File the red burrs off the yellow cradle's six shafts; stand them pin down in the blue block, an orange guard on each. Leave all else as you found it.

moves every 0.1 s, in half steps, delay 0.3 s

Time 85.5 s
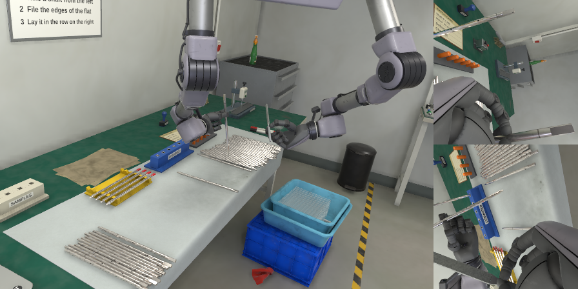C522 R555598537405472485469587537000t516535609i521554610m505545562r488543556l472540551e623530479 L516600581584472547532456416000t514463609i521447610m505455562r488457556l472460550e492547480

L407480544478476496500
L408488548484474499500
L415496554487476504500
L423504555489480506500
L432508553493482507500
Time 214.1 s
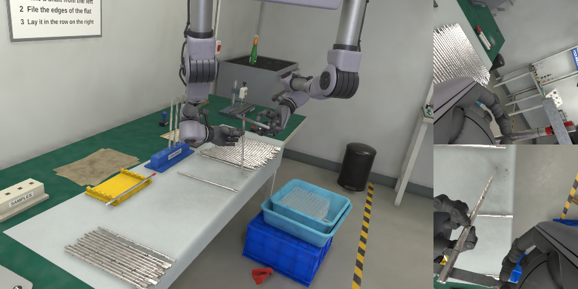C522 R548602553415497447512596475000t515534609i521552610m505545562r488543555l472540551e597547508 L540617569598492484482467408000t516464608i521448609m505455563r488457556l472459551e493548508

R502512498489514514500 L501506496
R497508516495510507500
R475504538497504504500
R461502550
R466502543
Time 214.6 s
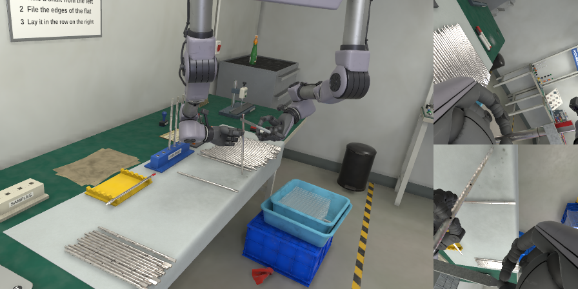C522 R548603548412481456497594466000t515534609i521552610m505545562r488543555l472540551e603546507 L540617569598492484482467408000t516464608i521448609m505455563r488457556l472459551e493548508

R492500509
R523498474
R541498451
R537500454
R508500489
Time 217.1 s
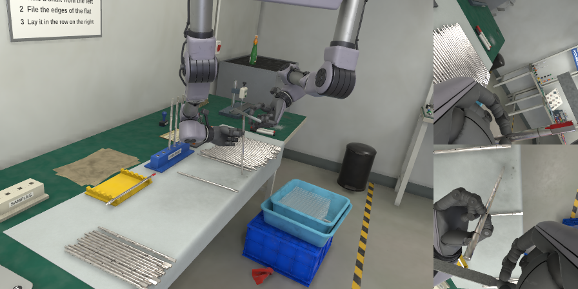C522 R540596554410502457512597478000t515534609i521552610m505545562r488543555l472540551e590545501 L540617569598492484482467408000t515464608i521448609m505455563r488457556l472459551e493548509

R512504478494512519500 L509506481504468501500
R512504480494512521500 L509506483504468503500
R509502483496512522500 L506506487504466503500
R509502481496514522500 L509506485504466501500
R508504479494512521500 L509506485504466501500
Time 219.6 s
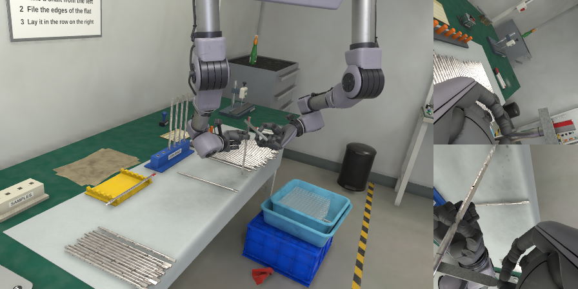C522 R548607543408472473479595475000t515534609i521552610m505545562r488543555l472540551e609543498 L544617567596494528525473407000t515464608i521448609m505455563r488457556l472459551e501547488

R481496539
R496498509
R513502476
R525506454
R522504459
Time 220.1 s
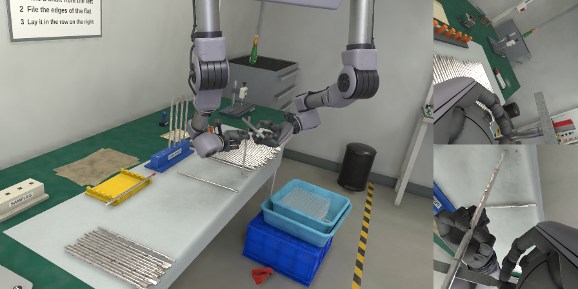C522 R545606549408472473479595475000t515534609i521552610m505545562r488543555l472540551e606545502 L543617567596494528525473407000t515464608i521448609m505455563r488457556l472459551e501547488

R506500491
R487498526
R478496545
R481496539
R497498508
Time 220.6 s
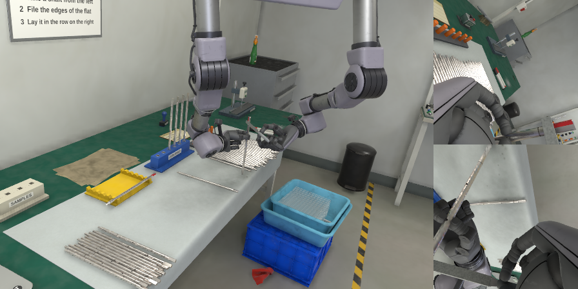C522 R548607543408472473479595475000t515534609i521552610m505545562r488543555l472540551e609543497 L544617567596494528525473407000t515464607i521448609m505455563r488457556l472459551e501547488

R512502478
R522506455
R522504457500502498500
R505500474506506489500
R489494492510512479500
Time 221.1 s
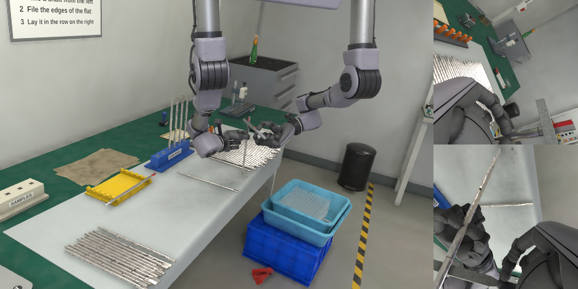C522 R547606546408472473479595475000t515534609i521552610m505545562r488543555l472540551e607544501 L544617567596494528525473407000t515464608i521448609m505455563r488457556l472459551e501547488

R490488500509514481500
R500486502507514485500
R496488522506510491500
R482490545
R474492562
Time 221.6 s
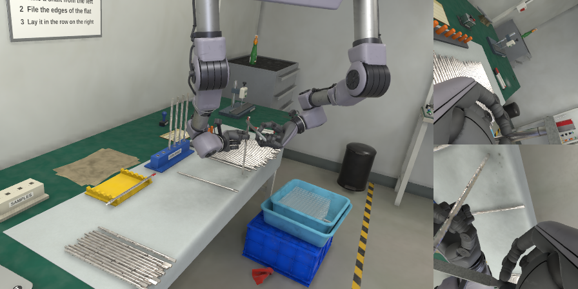C522 R547606542403485479489598482000t515534609i521552610m505545562r488543555l472540551e607540489 L543617567596494528525473407000t515464607i521448609m505455563r488457556l472459551e501547488

R478494555
R496500511
R514504466
R527508438
R524506445
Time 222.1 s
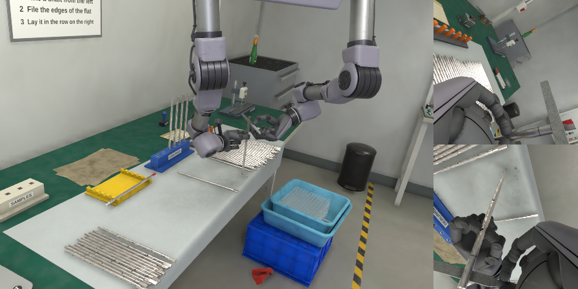C522 R543604553402488482491598484000t515534609i521552610m505545562r488543555l472540551e603542493 L544617567596494528525473407000t515464607i521448609m505455563r488457556l472459551e501547488

R506500487
R488496532
R475494560
R478492555
R496492511500500498500
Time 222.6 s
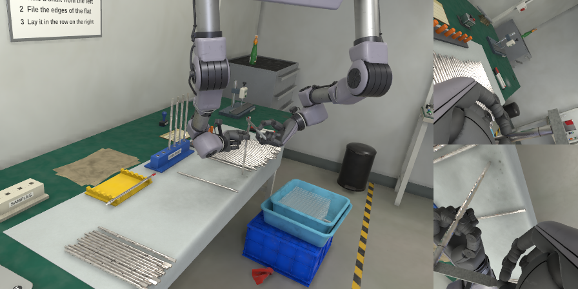C522 R546605544402488482491598484000t515534609i521552610m505545562r488543555l472540551e607539487 L544617566596494528525473407000t515464607i521448609m505455563r488457556l472459551e501547488

R514494466501502494500
R526496438501502494500
R522494443503502494500
R506492487
R486492532
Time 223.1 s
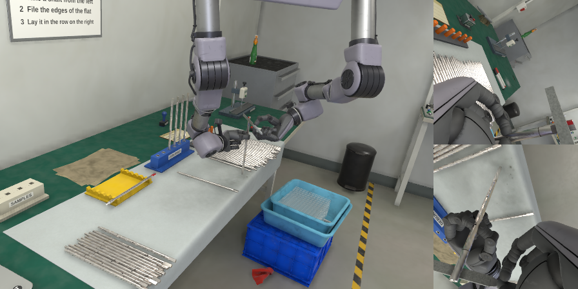C522 R545603548402491482493599485000t515534609i521552610m505545562r488543555l472540551e604541490 L544617567596494528525473407000t515464607i521448609m505455563r488457556l472459551e501547488

R474492562500500500500
R478494555
R496500513
R516504466
R527508438
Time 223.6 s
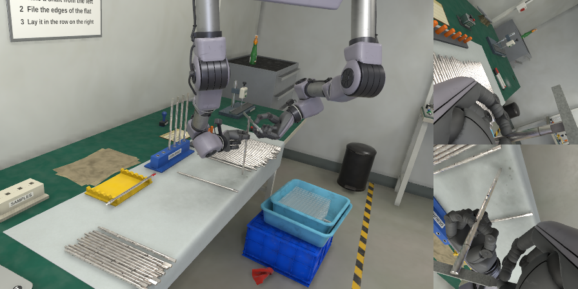C522 R543601551402493482495599486000t515534609i521552610m505545562r488543555l472540551e603540488 L543617567596494528525473407000t515464607i521448609m505455563r488457556l472459551e501547488

R525506441
R503504474
R482498511
R470482541
R473470548
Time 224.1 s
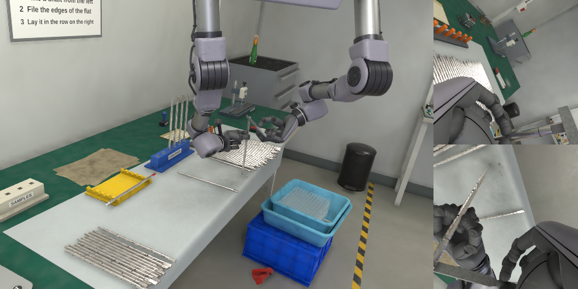C522 R547602542402493482495599486000t515534609i521552610m505545562r488543555l472540551e605538483 L544617567596494528525473407000t515464607i521448609m505455563r488457556l472459551e501547488

R484476534
hold
hold
R500500498t506518489i499485489
R500500498502500500500 Lt503486494
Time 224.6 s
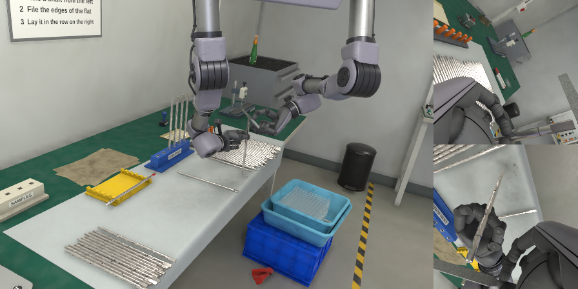C522 R541598550402493482495599486000t515534609i521552610m505545562r488543555l472540551e600540487 L543617567596494528525473407000t515464607i521448609m505455563r488457556l472459551e501547488

R505500495508500503500t505516491i499486491 Lt503487494i499513490
R512502488513502504500t505515491i499487491 L500504498t503488495i499512491
R520504481521504508500t504515492i499488492 L501490496t502489495
R523504476526504513500t504514492 L494476497498498498500t502489496i499511492
R525504474530504514500 L467460500499492492500t503490496
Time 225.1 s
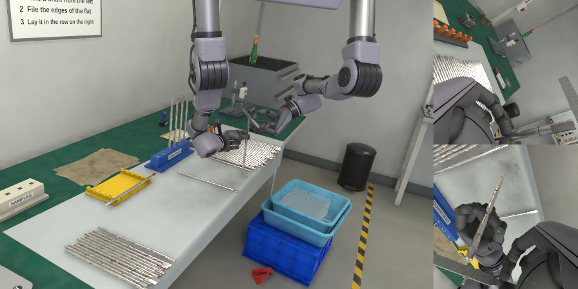C522 R542598549402492482494599489000t516534609i521552610m505545562r488543555l472540551e600540486 L543617567596494528525473407000t515464608i521448609m505455563r488457556l472459551e501547488

R525504474532504514500i499489493 L436454503501488484500
R523504474532504514500t504513493 L413458500500486480500i499510492
R523506474530506514500 L402464501498486477500
R525506474530506514500 L396466502496486477500
R523504476530504514500 L394470499494488477500
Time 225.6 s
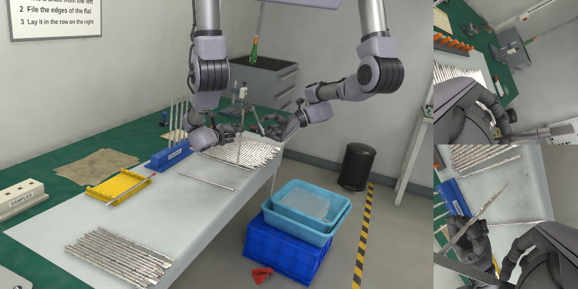C522 R548599543403486483483597514000t516534609i521552610m505545562r488543555l472540551e610535480 L535609567594487533528471409000t514464608i521448609m505455563r488457556l472459551e500546480

R520504479526504513500 L394472501490488476500
R517504483523504510500 L394472501488490477500
R512502488517502507500 L394474501485492479500
R508500491509500504500 L396476503483492483500
R503500496504500503500 L395480507480490484500
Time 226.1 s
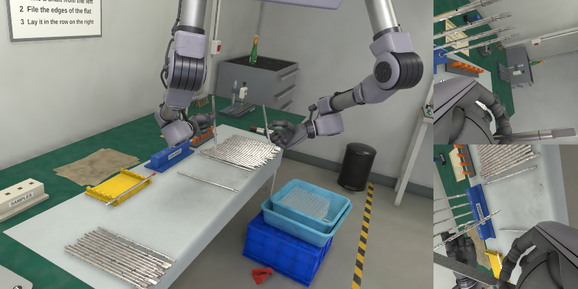C522 R554600537404479482473588539000t516534609i521552610m505545562r488543555l472540551e620531478 L507600567585472544531459414000t514464608i521448609m505455563r488457556l472459551e485545472

L394482511480490486500
R500502500 L395488520481488491500
L402494525484488497500
L416502527489488504500
L426506527494488509500
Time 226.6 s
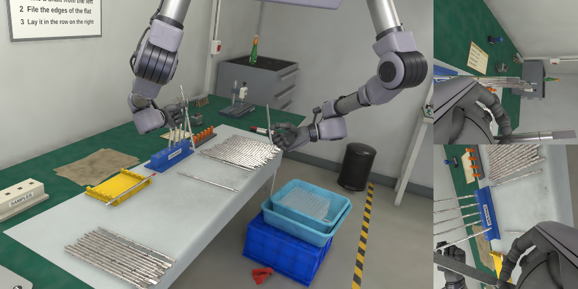C522 R555600535405477481471584545000t516534609i521552610m505545562r488543555l472540551e622530478 L479595569577468556530441425000t514464608i521448609m505455563r488457556l472459551e467541467

L436508529498488512500
L449510525500490512500
L464516520500492510500
L477518512
L491516506500498502500
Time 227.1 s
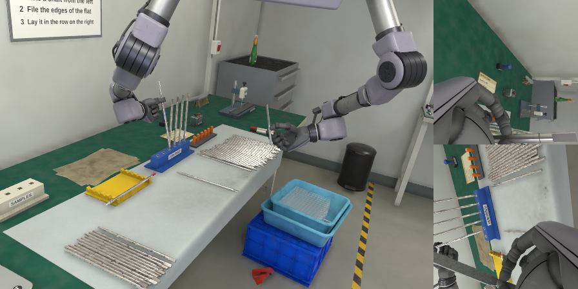C522 R555600535405477481471584545000t516534609i521552610m505545562r488543555l472540551e622530478 L458596577572477565541439432000t514464608i521448609m505455563r488457556l472459551e455539471

L498514502
Lt505491496
hold
hold
hold
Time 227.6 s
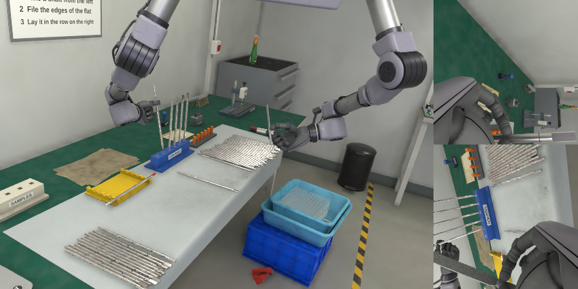C522 R555600535405477481471584545000t516534609i521552610m505545562r488543555l472540551e622530478 L454600579571479567545440434000t514464608i521448609m505455563r488457556l472459551e454540476

hold
hold
hold
hold
L499506504
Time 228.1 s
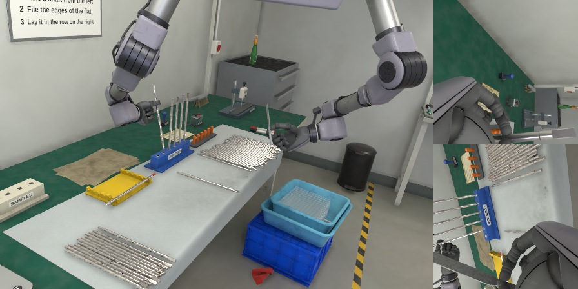C522 R555600535405477481471584545000t516534609i521552610m505545562r488543555l472540551e622530478 L454600579571479567545440434000t515464608i521448609m505455563r488457556l472459551e454540476

L499512508
R500500502 L499514508
L499510506
R498500500 L500510502
L500510500
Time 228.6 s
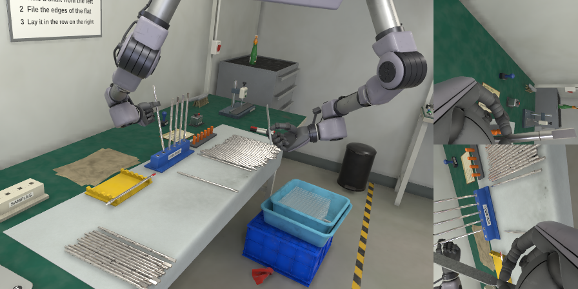C522 R555600535405477481471584545000t516534609i521552610m505545562r488543555l472540551e622530478 L454602580571479567545440434000t515464608i521448609m505455563r488457556l472459551e455540478

L500510500
L500508500
L502504500
hold
hold
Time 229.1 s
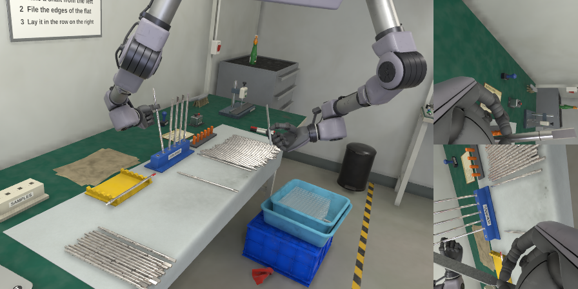C522 R555600535405477481471584545000t516534609i521552610m505545562r488543555l472540551e622530478 L454604580571479567545440434000t515464608i521448609m505455563r488457556l472459551e455541481

hold
L504502499
L511504498500500502500
L515506497502500502500
L515506497501500504500
L515506495503500507500
L520506491503500509500
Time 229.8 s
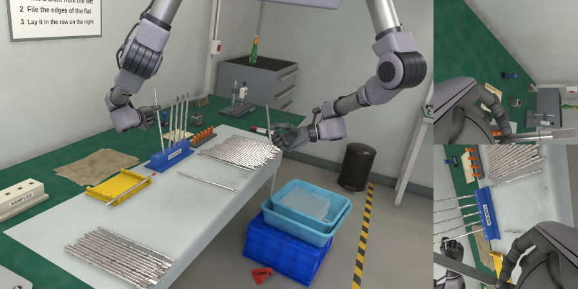C522 R555600535405477481471584545000t516534609i521552610m505545562r488543555l472540551e622530478 L455605580571480567545440434000t515464608i521448609m505455563r488457556l472459551e456542481

L528510489504500511500
L533512488506500513500
L526522489504500511500
L518530489503500509500
L509528496
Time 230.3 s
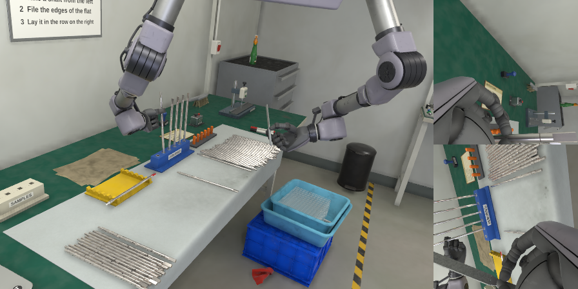C522 R555600535405477481471584545000t516534609i521552610m505545562r488543555l472540551e622530478 L460607578573483567549445432000t515464608i521448609m505455563r488457556l472459551e459542480

L504520501
hold
L500504500500500500500
hold
Rt503512493
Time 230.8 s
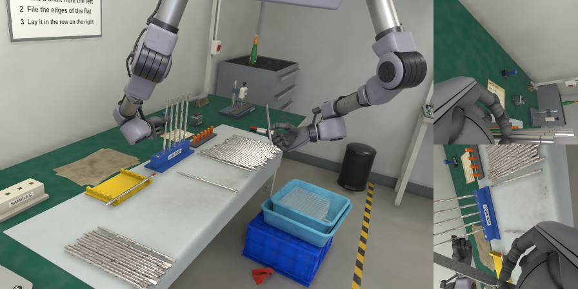C522 R555600535405477481471584545000t516534609i521552610m505545562r488543555l472540551e622530478 L464613576573486566553450431000t514464608i521448609m505455563r488457556l472459551e462544484

hold
R500500500498498498500 Lt503495498i500505496
R502500500493496493500 L500502498500498498500t499500500i500501500
R500500500486492489500 L500502498503496496500t500501500i500499500
R500500498478488486500 L502502498503496494500
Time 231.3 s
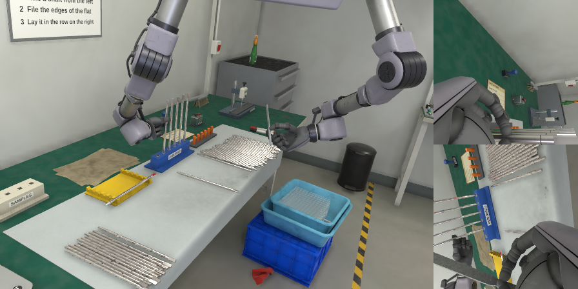C522 R555600535405477481471584545000t516534609i521552610m505545562r488543555l472540551e622530478 L464614577573486566553451431000t514464608i521448609m505455563r488457556l472459551e462544485

R500500500475484483500 L498502498503498496500t501501500i500499500
R500500500475484483500 L491504492i500499500
R500500502475484481500 L481506480t500505501i500494500m500500501
R500502500473484481500 L469512468496500501500t500507500i501489499m500501505r500502504l500502504
R500502500473484481500 L471520460489502506500t501506500i501491500m500502507r500501505l500501504
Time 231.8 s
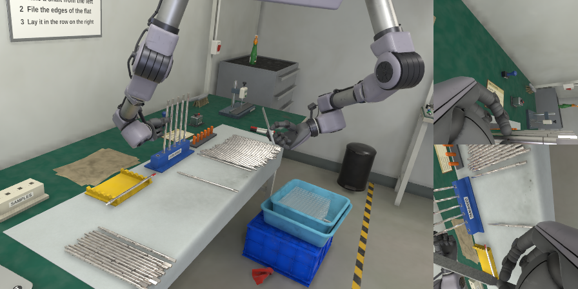C522 R555600535404485475478593528000t516534609i521552610m505545562r488543555l472540551e620530478 L464614576572482568553450431000t514466608i521446609m505455563r488457556l472459551e462544486

R500502500473484481500 L477532457477504512500t501502499m500502508r500501505l500501504
R500502502475484483500 L488538455470506517500t501499500i500499501m500500506r500501505l500501505
R500502500475484483500 L490538452468506521500m500499504r500501505
R498502500477486484500 L490534452468506521500r500501504l500501504
R498502500478488486500 L491532448468506521500m500500502l500501502
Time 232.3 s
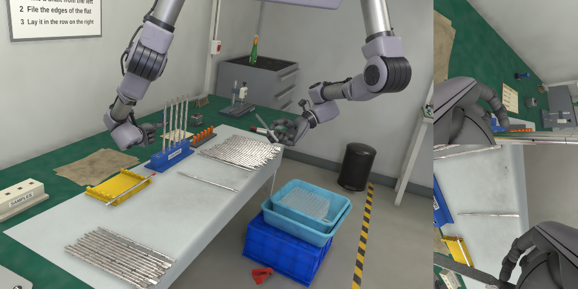C522 R555601535407494464492600502000t516534609i521552610m505545562r488543555l472540551e615534481 L458620567574494567555446436010t515472608i522436609m505457571r488458561l473461555e459543483

R500502500484490489500 L493528448470506521500m500500501r500501501
R500500500489492492500 L495526448470506521500
R500500500495496495500 L497524451470506521500
L496520457470506521500
R500500500 L497520463469506523500
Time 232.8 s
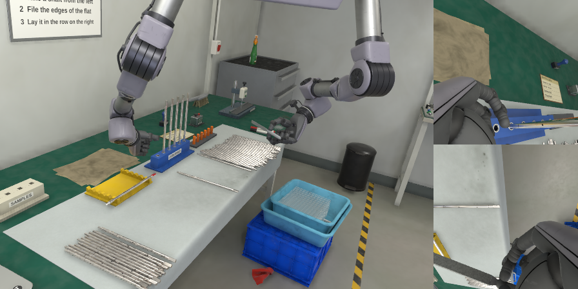C522 R555602534411498455506598483000t516534609i521552610m505545562r488543555l472540551e608539486 L456630553575526560562440449010t516471608i522436610m505456574r489460566l473462560e459539468

L497518469469506523500
L500518478470506521500
L500520480468506521500
L499522484470504521500
L497522483470504521500
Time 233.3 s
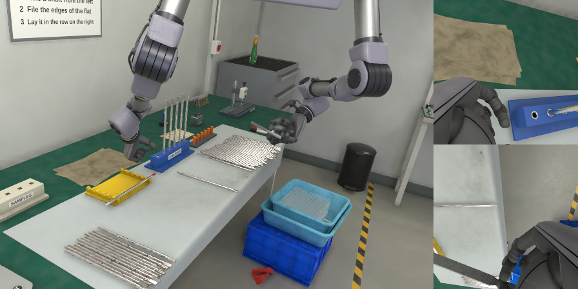C522 R555602534411498454507598482000t516534609i521552610m505545562r488543555l472540551e607539487 L455635543570555545571441461010t516471608i522436610m505456574r489460566l473463560e468538460

L499522484468504521500
L499520484467504523500
L501518486467506523500
L500518488468506521500
L500514490468506521500
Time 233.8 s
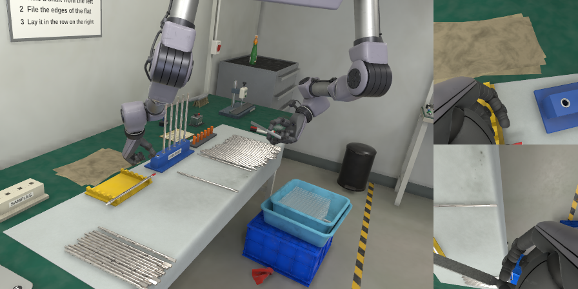C522 R555602534411498454507598482000t516534609i521552610m505545562r488543555l472540551e607539487 L454641537560577524580446474010t516471608i522436610m505456574r489460566l473463560e477541462

L500512488468506519500
L502506488468506519500
L501502492472506517500
L503500496477506514500
L502500498484504509500
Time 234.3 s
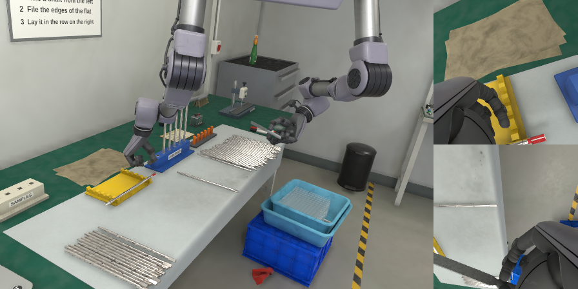C522 R555602534411498454507598482000t516534609i521552610m505545562r488543555l472540551e607539487 L453646533545589497588455484010t516471608i522436610m505456574r489460566l473463560e485544470

L500500498
hold
hold
L500500500500500500500
hold
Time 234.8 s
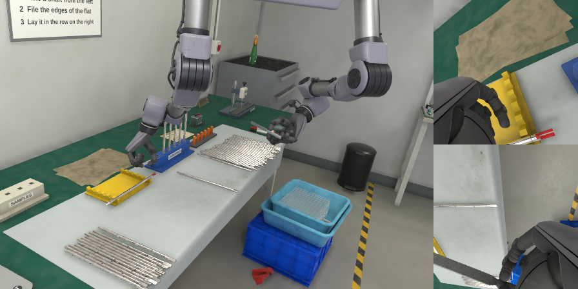C522 R555602534411498454507598482000t516534609i521552610m505545562r488543555l472540551e607539487 L453646531537591483591461487010t516471608i522436610m505456574r489460566l473463560e489546476

L499506496t500497500i500503500
L496516489t500497499i500503499
L491530480t500499500i500501500
L489542472i500501499
L490544474t501497499i500505498m500500498r500500498l500500498
L499536482t500499500i500501500m500501500r500500501l500499500
L506528491t500497499i500502499m500500499r500499500l500500499
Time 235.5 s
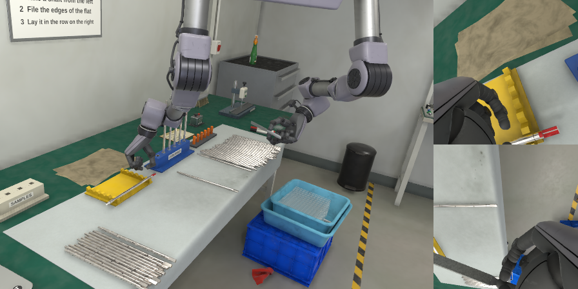C522 R555602534411498454507598482000t516534609i521552610m505545562r488543555l472540551e607539487 L452649529537591483591461487006t516469608i522439609m505456574r489460566l473463560e488546476

L507520495t499501501i500498502m500500501r500500501l500500501
L504512499i500498501
Lt500501501
Li500499500
Rt502512494
